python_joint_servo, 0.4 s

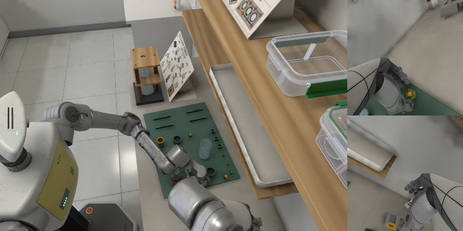R joints 92 58 -47 87 -107 96 -135, 657 -171 529, 0 0 -100, 100 0 0, 104, tips 9 -10 133, 25 112 135, 7 113 135, -11 113 131. L joints 29 33 -45 106 20 -72 42, 638 146 43, 0 0 -100, -97 25 0, 37, tips 14 -23 134, 26 -76 136, 7 -76 136, -11 -44 71. Torso joints 797. Base. Camera 510 -342 1200, 1 62 -78, 100 -1 0
right.servo_j([1.613, 1.014, -0.828, 1.521, -1.859, 1.683, -2.353])
right.gripper.move(0.104)
right.move_thumb(0.009, -0.010, 0.133)
right.move_index(0.025, 0.112, 0.135)
right.move_middle(0.007, 0.113, 0.135)
right.move_ring(-0.011, 0.113, 0.131)
left.servo_j([0.506, 0.571, -0.778, 1.846, 0.342, -1.250, 0.741])
left.gripper.move(0.037)
left.move_thumb(0.014, -0.023, 0.134)
left.move_index(0.026, -0.076, 0.136)
left.move_middle(0.007, -0.076, 0.136)
left.move_ring(-0.011, -0.044, 0.071)
torso.move(0.797)
base.move(0.000, 0.000, 0.000)

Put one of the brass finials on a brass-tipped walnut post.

left.servo_j([0.498, 0.565, -0.783, 1.829, 0.331, -1.232, 0.738])
left.gripper.move(0.027)
left.move_thumb(0.015, -0.028, 0.134)
left.move_index(0.026, -0.071, 0.136)
left.move_middle(0.007, -0.072, 0.136)
left.move_ring(-0.011, -0.044, 0.072)
